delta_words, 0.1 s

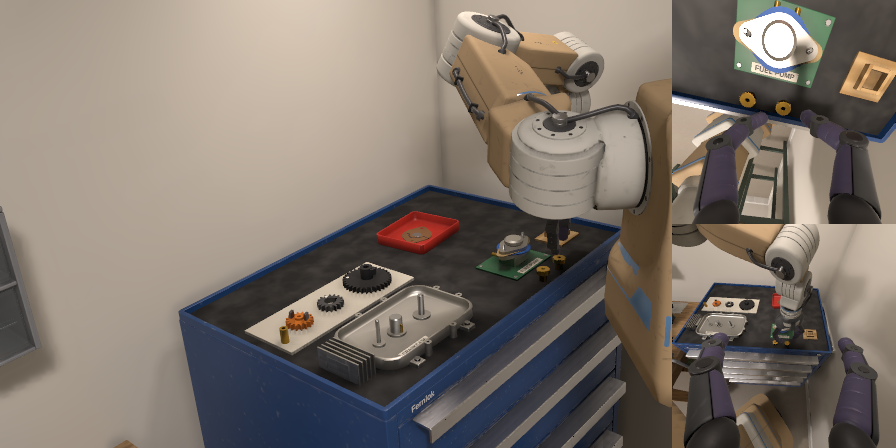R 438 310 1078, -64 50 59, 68 0 74, 126, tips 0 -74 146, 0 74 147. L 319 580 1215, 0 100 0, 47 0 88, 38, tips 0 28 146, 0 -27 147. Base. Camera 634, -4 39 92, 100 10 0

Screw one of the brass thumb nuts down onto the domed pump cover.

R right 0 L right 1 down 6 near 1 close 3t500498500i500503500 B500500500
